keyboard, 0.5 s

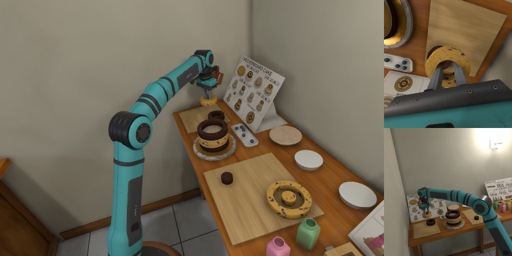R 2 566 1090, 0 100 0, -68 0 74, 26. Base. Camera 702, -9 56 82, 99 16 0

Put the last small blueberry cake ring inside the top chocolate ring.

> r19 s119 z3
